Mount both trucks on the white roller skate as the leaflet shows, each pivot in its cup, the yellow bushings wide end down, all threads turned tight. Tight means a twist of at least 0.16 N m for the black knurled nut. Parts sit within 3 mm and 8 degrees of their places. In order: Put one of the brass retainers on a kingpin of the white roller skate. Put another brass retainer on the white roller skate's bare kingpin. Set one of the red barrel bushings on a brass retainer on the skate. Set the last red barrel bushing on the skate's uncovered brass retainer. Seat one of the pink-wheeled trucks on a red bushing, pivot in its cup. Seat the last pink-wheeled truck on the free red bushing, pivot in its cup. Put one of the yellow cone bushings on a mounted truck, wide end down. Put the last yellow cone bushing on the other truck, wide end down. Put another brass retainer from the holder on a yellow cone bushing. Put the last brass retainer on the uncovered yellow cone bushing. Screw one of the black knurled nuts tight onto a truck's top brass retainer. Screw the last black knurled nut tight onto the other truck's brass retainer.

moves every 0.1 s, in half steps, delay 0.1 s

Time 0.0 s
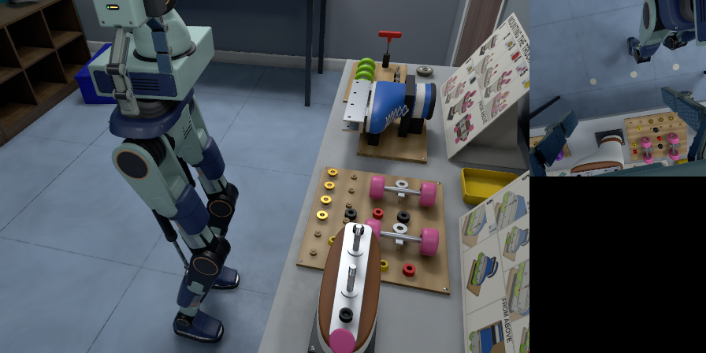C539 R449581410500600501518499598138e401479475

hold
B500498500
B500494500
B500488500
B500482500
B500476500
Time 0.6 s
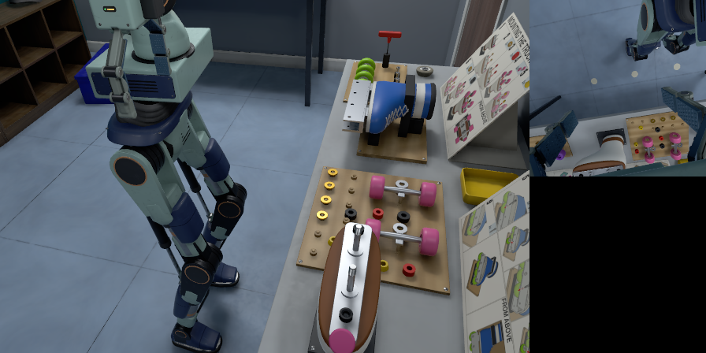C539 R449581406500600500518500598138e400479473

B500472500
B500469500
B500467500
B500466500
B500466500
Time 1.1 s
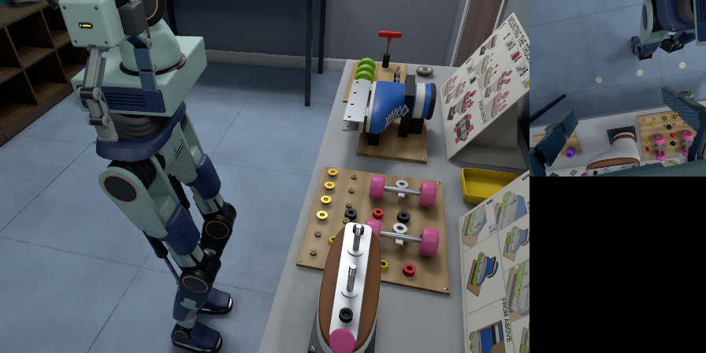C539 R446581390500600501518500598138e398479457

B500466500
B500468500
B500472500
B500476500
B500481500
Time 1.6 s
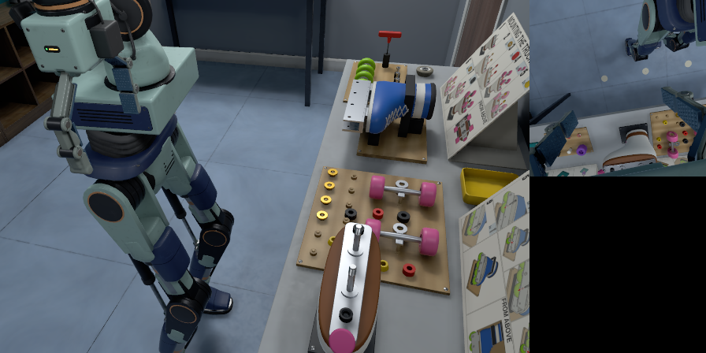C539 R442581373500600501518499598138e394479440

B500487500
B500493500
hold
hold
R505504507500502500460
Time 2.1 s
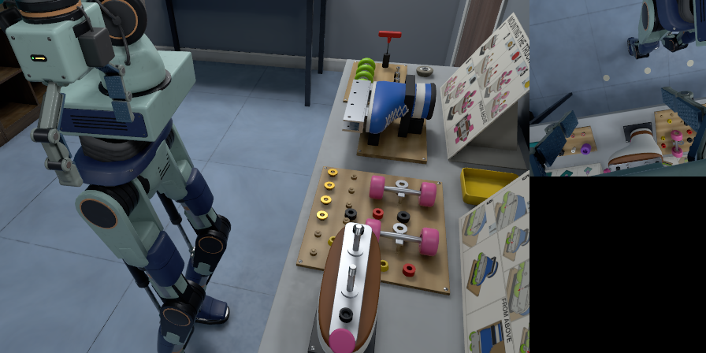C539 R442581368500600501518499598138e393479433

R514512513500504500460
R526524524500508500460
R538536536500514500460
R550546548500518500460
R558552559500524500460
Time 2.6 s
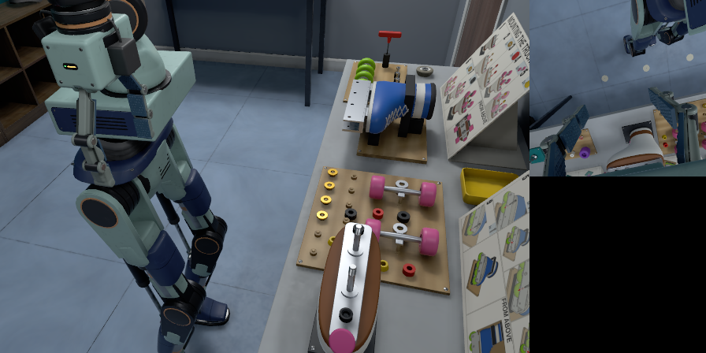C539 R450589376499600501528500596092e401476434

R566550562501528498460
R568546566501532498463
R564542561501532498500
R559538557501530498500
R553534552499528497500e556494507
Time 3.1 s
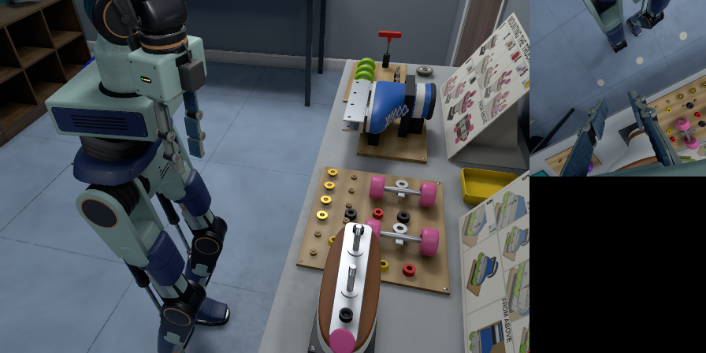C539 R467601393499600501555500584041e423471438

R550530548499528497500e527502486
R547528545501526498500e507508461
R549532546501526498500e504512444
R556538555501530498500e515518432
R564540561501532498500e532522424
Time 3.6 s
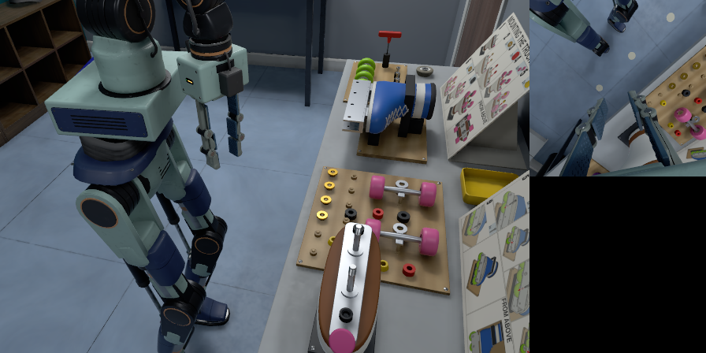C539 R479609405499600500573501569041e427472431

R568542566503536499500e551528425
R570544567501538498500e566532432
R570546571501540498500e582536444
R568544570501538498500e595532472
R570544571501538498500e602532491
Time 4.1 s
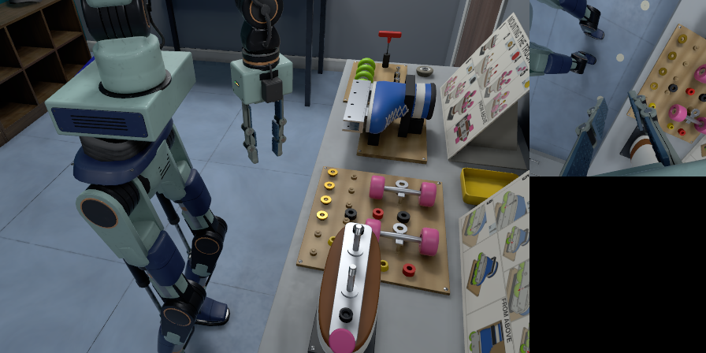C539 R499623425499600500593501536040e450482411

R569542568501538498500e596540488
R567544568501538498500e591552481
R566544567501538498500e589562480
R567544568501538498500e586568481
R569546568499536497500e586578483
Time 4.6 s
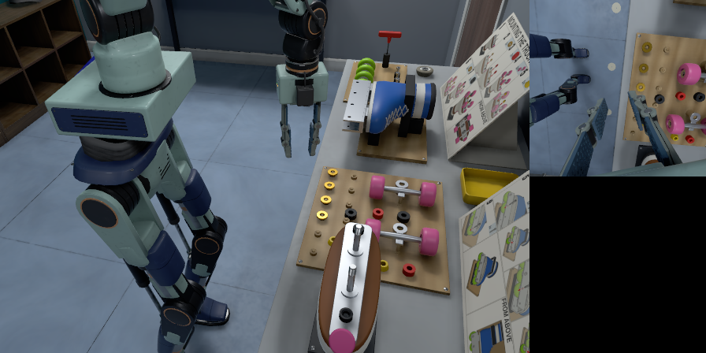C539 R518635444499600500600501501041e476498407

R567548565499532497500e581580492
R562546561501528498500e572578499
R552542554501522498500e559568506
R544536543501518498500e546562506
R535530534501512498500e534554503
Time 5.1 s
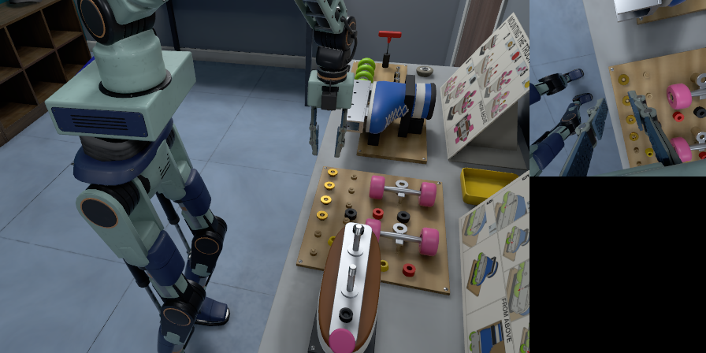C539 R533647458499600500598501479041e493516406

R523526522501508498500e524536505
R511520510e513518504
R503514504e507510503
R500508500e502504501
R500504500
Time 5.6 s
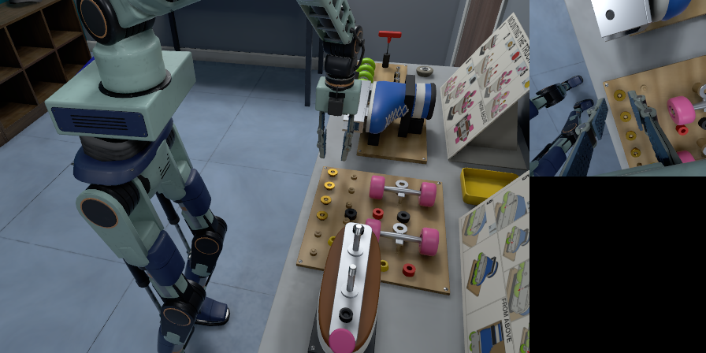C539 R537653462499600500596501473040e499525408

hold
hold
R500508496
R499518493
R500530491
R499540493
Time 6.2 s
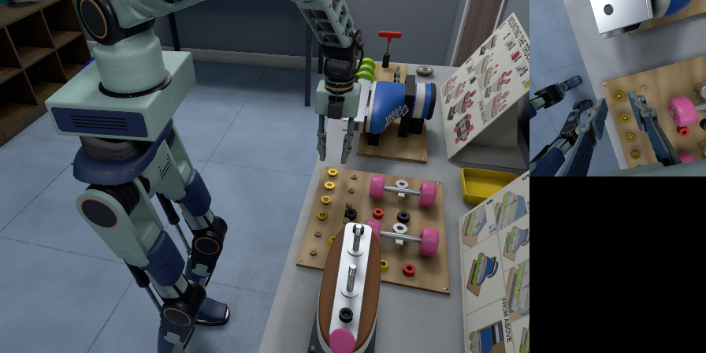C539 R537655462500600500596500474040e500526408

R500538496
R500530500
R499520502
R500512500
R501506498
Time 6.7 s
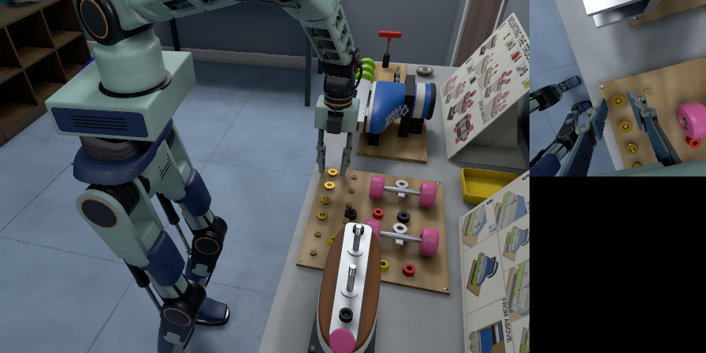C539 R537663461499600500596501474041e502532408

hold
hold
R500500500498500499460
hold
hold
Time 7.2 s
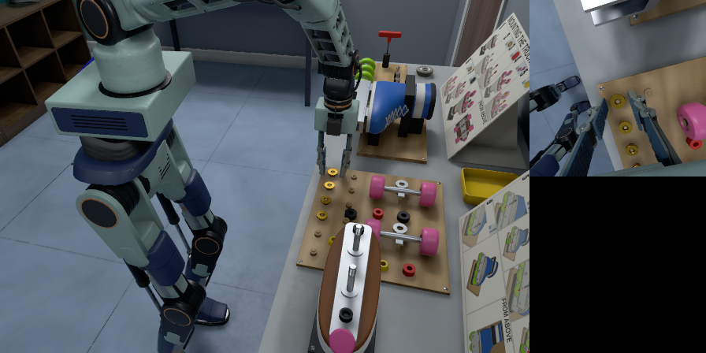C539 R537664461500600500596500474030e503533409

hold
hold
hold
hold
hold
R500490500
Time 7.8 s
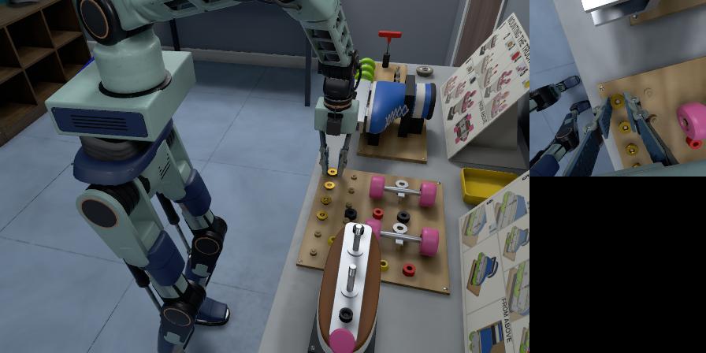C539 R537664461500600500596500474024e503533409

R499476497
R499456488
R497440474
R496430454502500501500
R492428432
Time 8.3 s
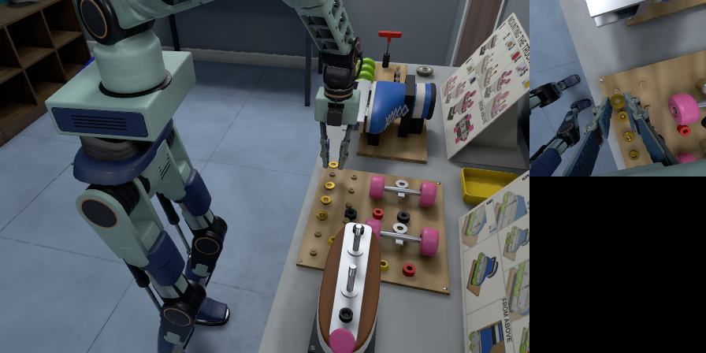C539 R536653457500600500596499474024e495523403

R491428416
R491434412
R493438408
R491442407
R490444404
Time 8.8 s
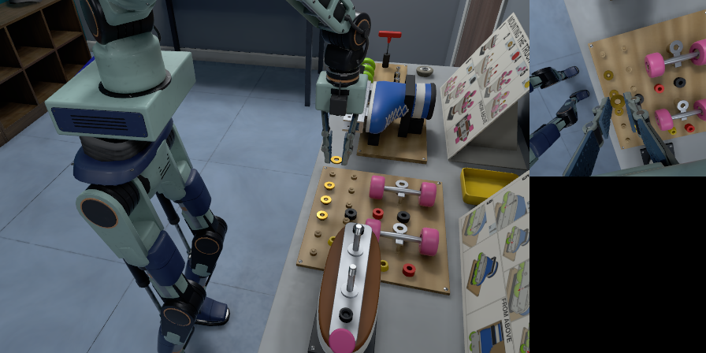C539 R534635433500600501596500474024e474512391

R491446403
R491450403
R492450401
R491450398
R490452400
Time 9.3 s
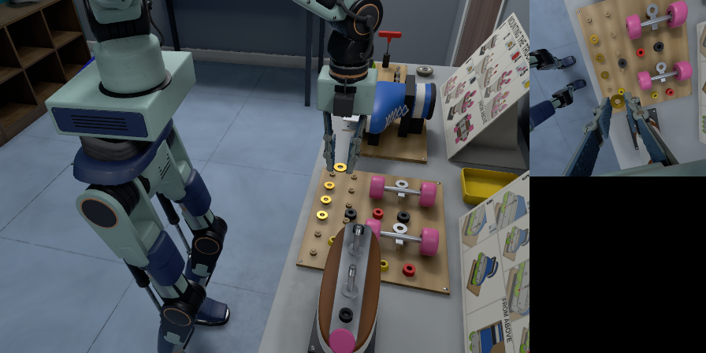C539 R532621409500600501596500474024e459508385

R490454400
R490456400e459504483
R489460397e464508483
R490462400e471510486
R489462397e477512487
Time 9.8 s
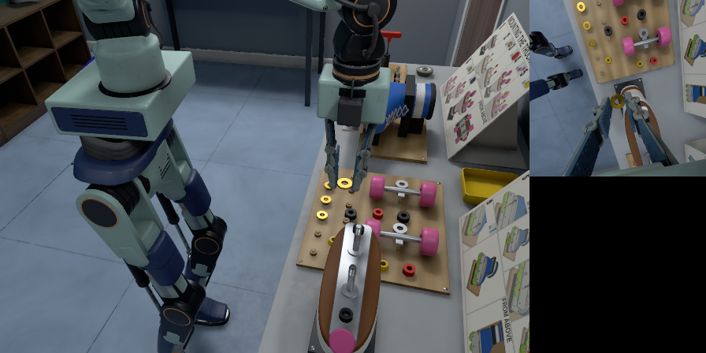C539 R529608379500600501596500474024e445509380

R489466397
R490470396
R490474396
R491484407
R491492421
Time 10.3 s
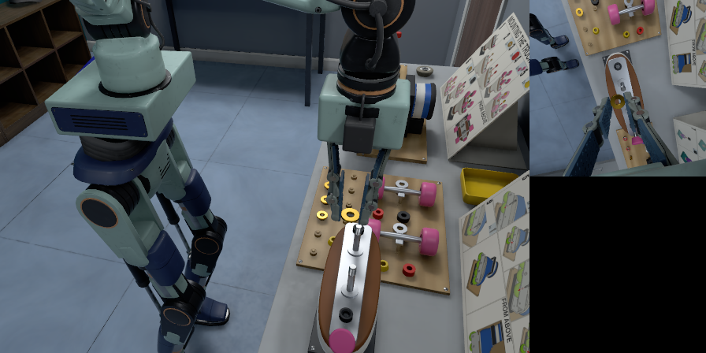C539 R526599353500600502597500474024e443513376

R494506439
R497516461
R499520479
R501518494
R500510500
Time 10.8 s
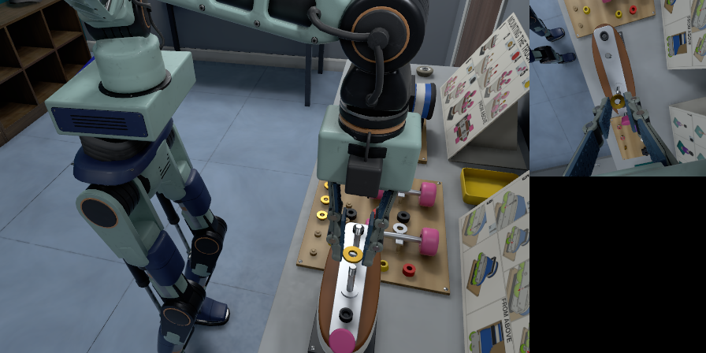C539 R525601339500600501597500474024e446519373

R499506502
hold
hold
hold
R502508501
R504516502
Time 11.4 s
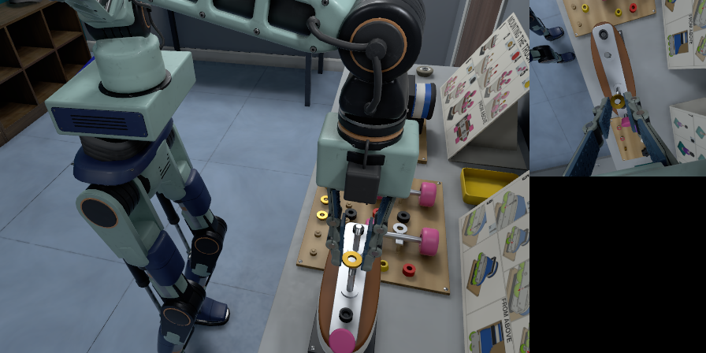C539 R525603339500600501597500474024e445519373

R505524504498500499500
R503526504
R501528503
R502530501
R500530500
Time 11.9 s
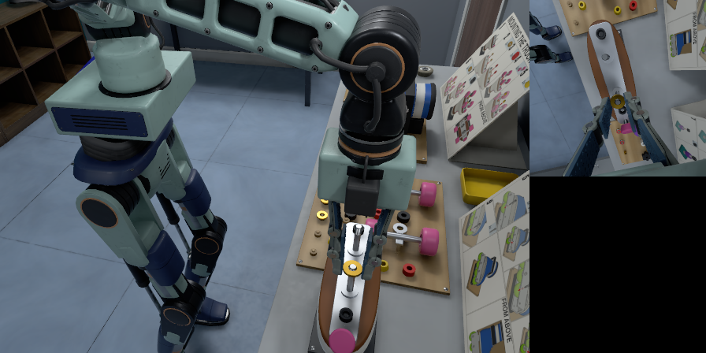C539 R526609339500600500596500474024e446521372

R500528500
R500528500
R500526500
R502520501
R500514500
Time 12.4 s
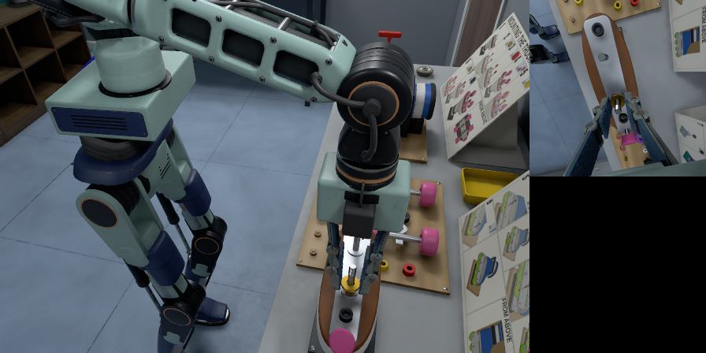C539 R526617339500600500596500474024e446525371

R500508500
hold
hold
R500500500500500500511
hold
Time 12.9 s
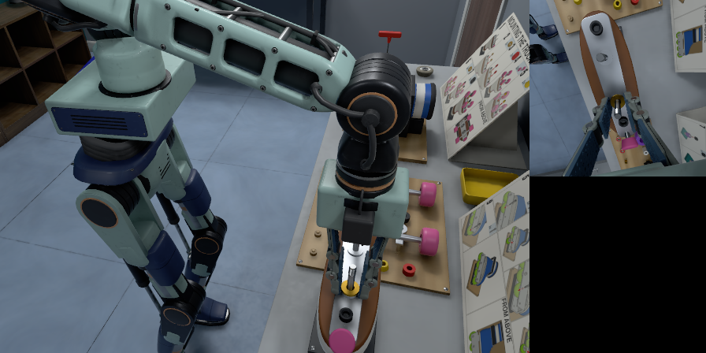C539 R526619339500600500596500474024e447526370

hold
hold
R500498500
R500490500
R500476500
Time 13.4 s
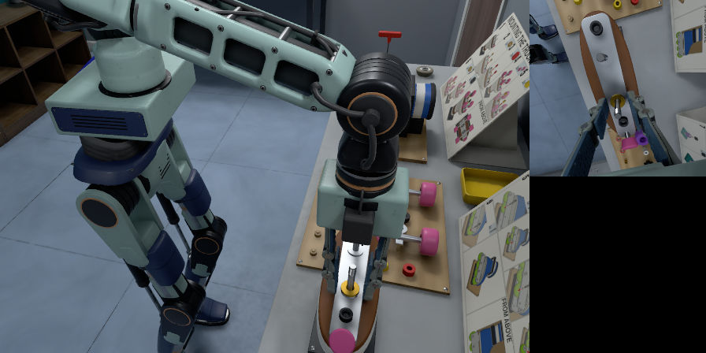C539 R526618339500600500596500474036e446525371

R499454502
R500432504500500500504
R500412509
R498406514
R500404524
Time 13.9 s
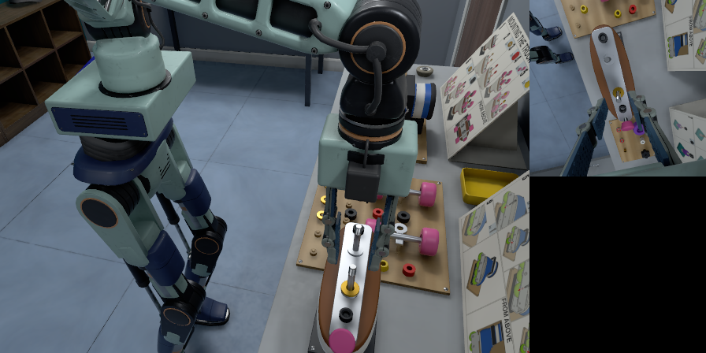C539 R526598341501600499596499474040e445516375

R502418538
R501442554
R500470564
R501504578
R503530586e489486508
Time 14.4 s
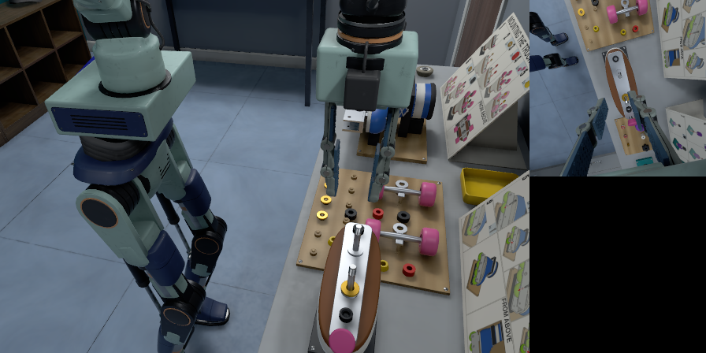C539 R526586357501600499596499474040e442505381

R503552590
R501564587
R501572582
R501576580
R501580576
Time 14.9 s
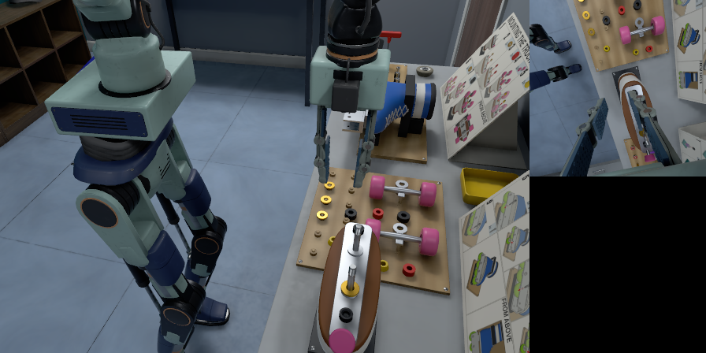C539 R526604380500600499596500474040e443504382

R500580573
R501580572
R502582570
R501584572
R501580572e550532497
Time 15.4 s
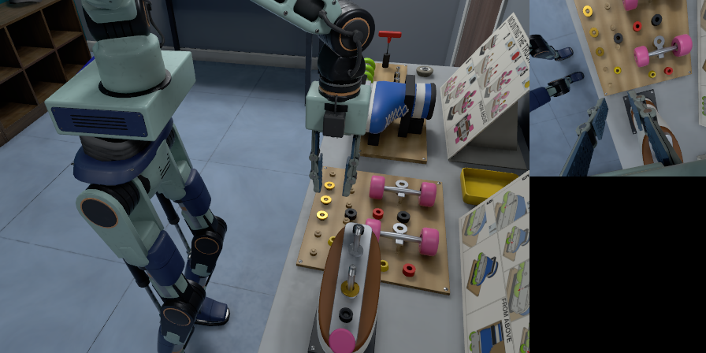C539 R526627400500600499596500474040e455509382

R500580573e555534500
R501580572e561534507
R500572564e559532511
R500564555e552530512
R500550538e540526508
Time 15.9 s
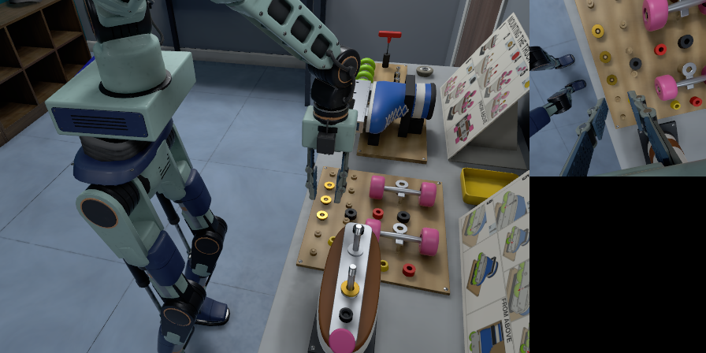C539 R527648418500600499596500473040e471519384

R499540526e529524505
R501528512e517516501
R500520504e509512500
R500510500e503506499
R500504500e501502498
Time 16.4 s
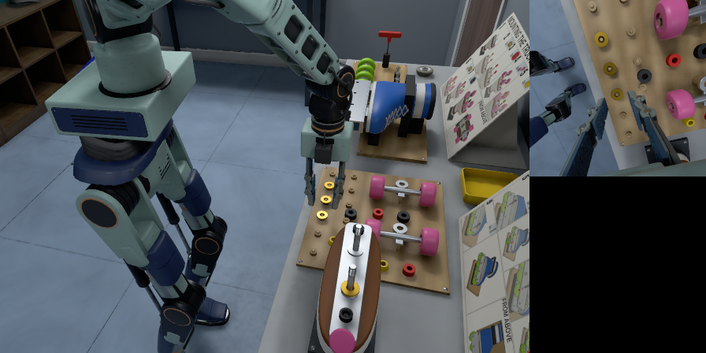C539 R526655422500600499596500474040e476523385

hold
R501502498502502501500
hold
R500500500500500500500
hold
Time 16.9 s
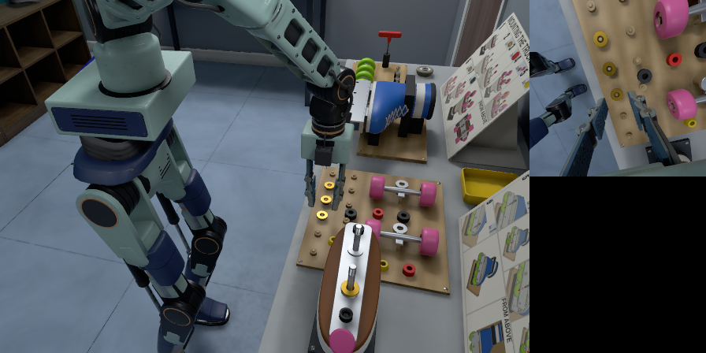C539 R527655421500600500596500473040e476524384

hold
R500510500
R497520501
R496530503
R499534502
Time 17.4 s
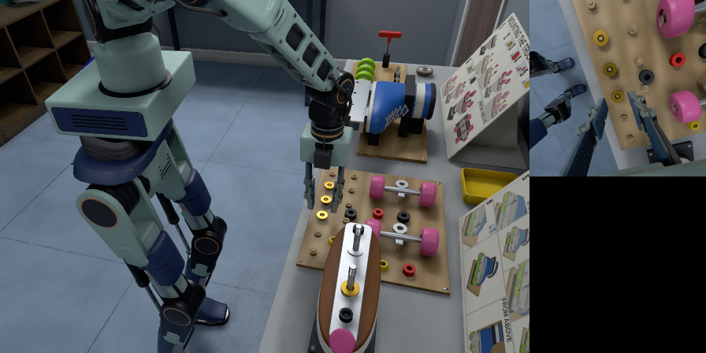C539 R526658422500600500596500473040e477525384

R500528500
R499518502
R500508500
R500504500
hold
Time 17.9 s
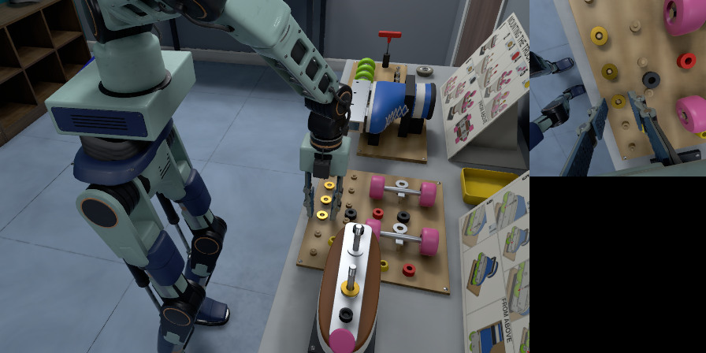C539 R526664422500600500596500473040e480530384

hold
R500500500500500500460
hold
hold
hold
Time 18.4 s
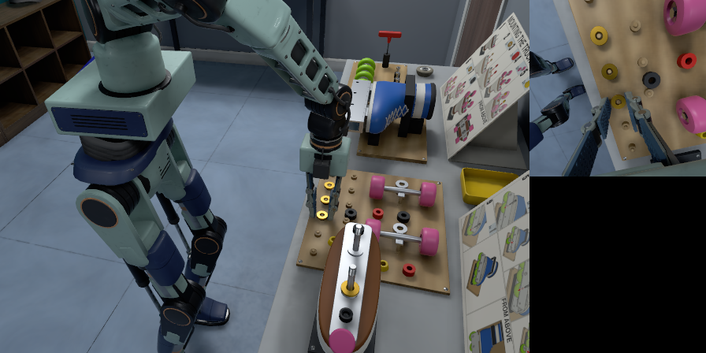C539 R526664422500600500596500473025e480530384

hold
hold
hold
hold
R500490500
R501476498
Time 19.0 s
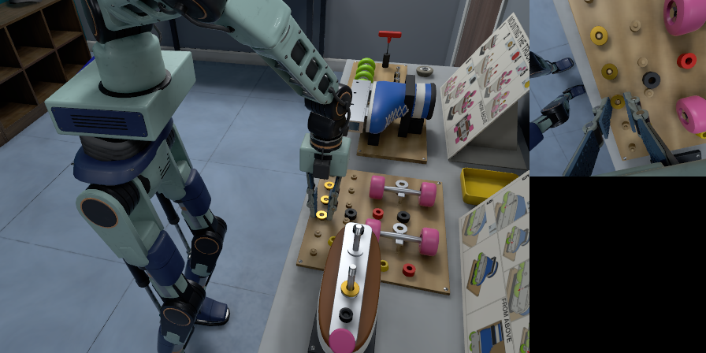C539 R526664422500600500596500473024e480530384

R501456489
R501438479
R501424461
R503418446
R505416434
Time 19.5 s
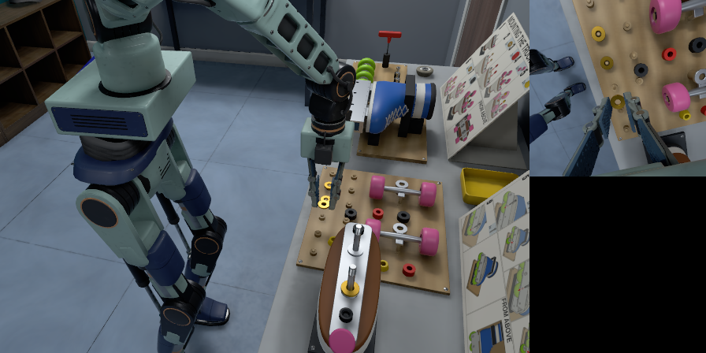C539 R526650417500600500596499473024e472520383

R506416427
R504418427
R505420425
R507422421
R507424417
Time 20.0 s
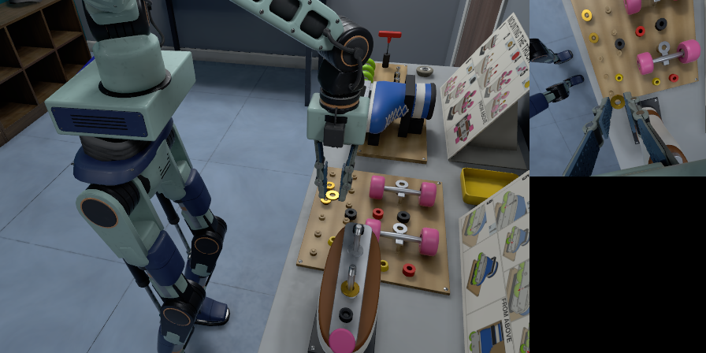C539 R528627398500600500596500473024e455511381

R507430417
R507432417
R506436412
R506444412
R506458418
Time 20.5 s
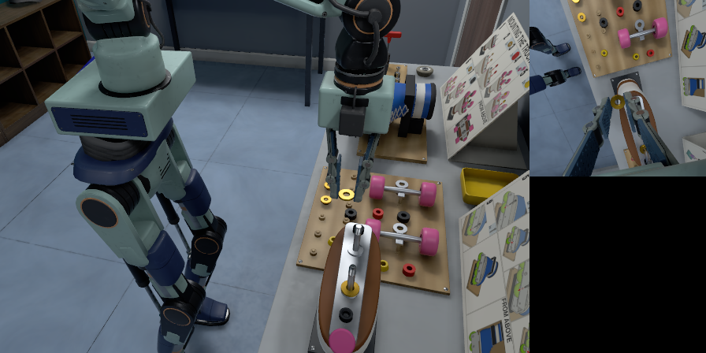C539 R529608376500600501596500473024e447509380

R504474431
R503492446
R504506464
R501512483
R500514496
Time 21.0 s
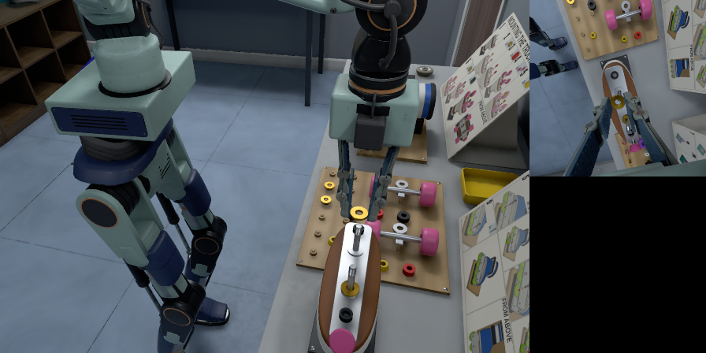C539 R531602358500600501596500473024e447513377

R500512500
hold
R501502498
hold
hold
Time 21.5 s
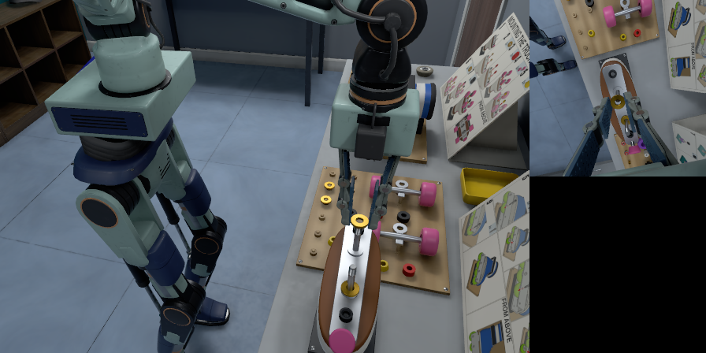C539 R531604358500600500596500473024e448513377

hold
R500504500
R498508499
R500512500
R500516500
R499530502
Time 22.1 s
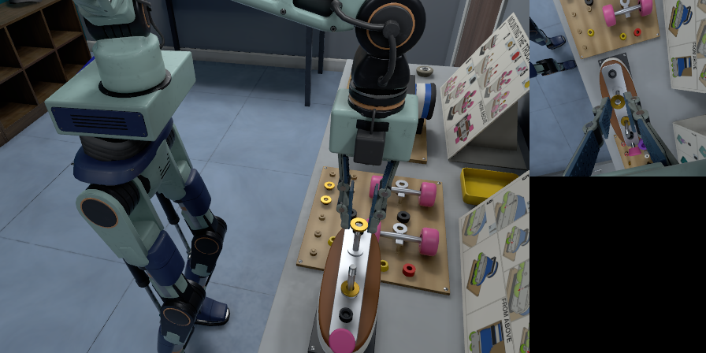C539 R531607358500600500596500473024e448514377

R499542502
R500546500
R500542500
R500532500
R498520499
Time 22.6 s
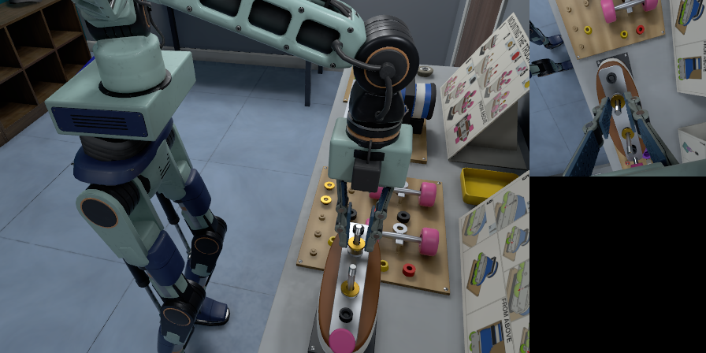C539 R531618358500600500596500473024e449519374

R500510500
hold
hold
R500502500500500500511
hold
hold
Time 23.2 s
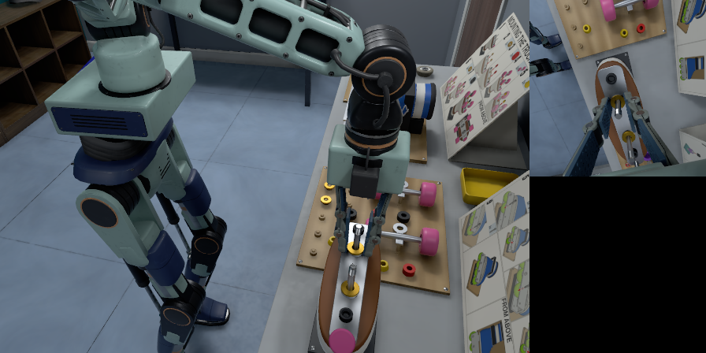C539 R531619358500600500596500473030e450519374

hold
R500494500
R500486500
R505478509
R511472523
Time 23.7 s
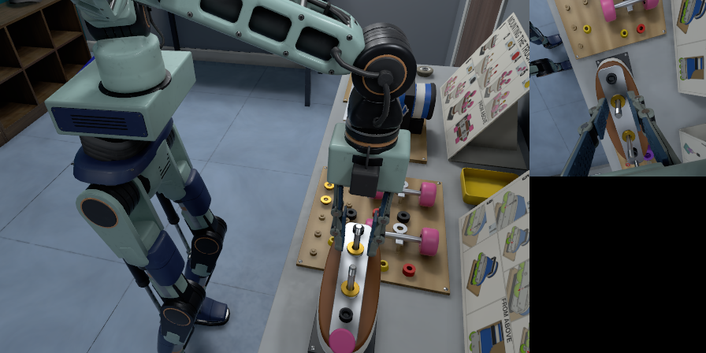C539 R531618358500600500596500473036e449519374

R520474547500500500505
R528484571
R538498587
R542514593
R541526595
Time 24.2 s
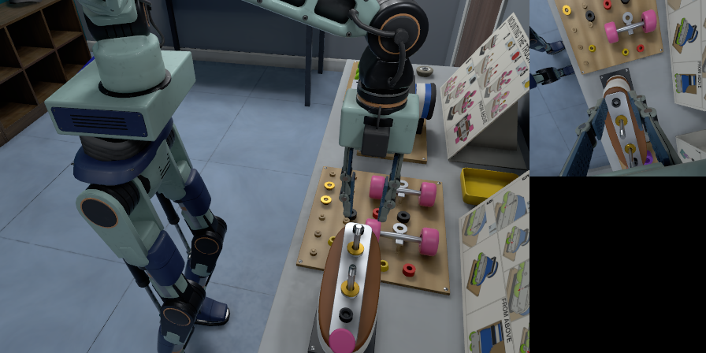C539 R537613373500600500596500473041e454514379

R539534594
R538542591e553520514
R537550589
R536558586
R536562583
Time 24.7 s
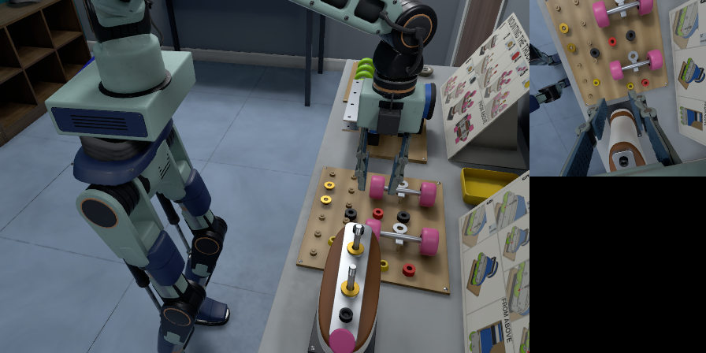C539 R549625400500600500596500473041e473519385

R534568578
R531572570
R525574559
R520570543
R512564530
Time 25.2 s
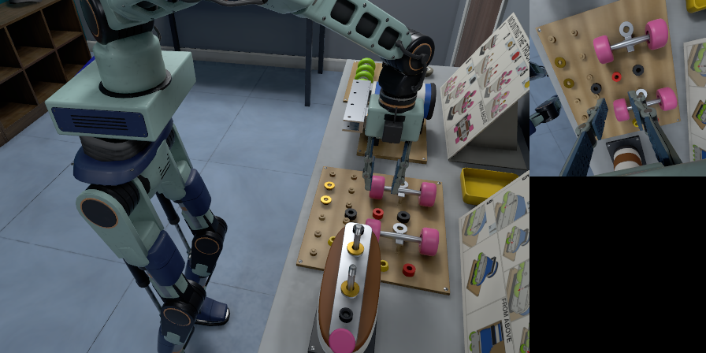C539 R557644420499600500596501473041e489530392

R507552517
R502538505
R501526503
R500514500
R500506500
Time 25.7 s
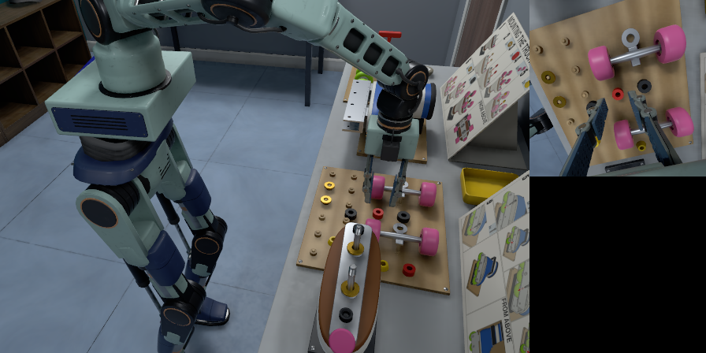C539 R558655423500600500596500473041e492536393

R500502500
hold
hold
R500510500
R500522500
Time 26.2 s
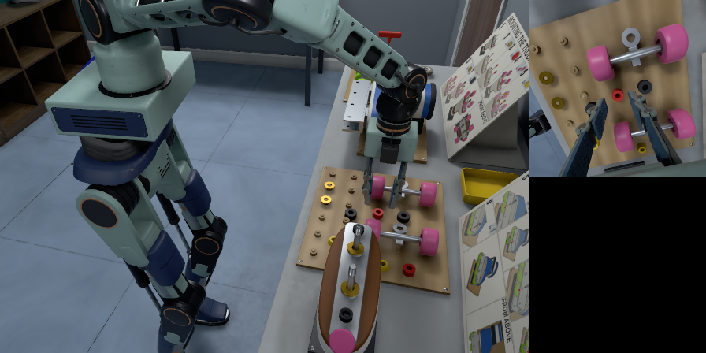C539 R558656423500600500596500473041e493536393

R500532500
R500536500
R500530500
R499520502
R500510500
